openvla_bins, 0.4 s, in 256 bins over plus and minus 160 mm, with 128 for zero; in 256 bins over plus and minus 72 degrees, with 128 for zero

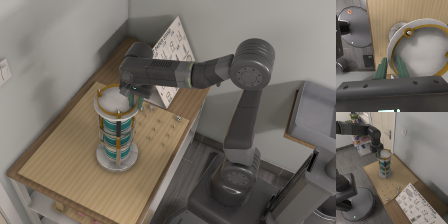R -117 -29 1223, -12 64 76, -93 -33 13, 22. Base. Camera 2066, 11 -63 -76

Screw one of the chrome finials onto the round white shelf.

136 79 90 129 120 119 58 128 128 128
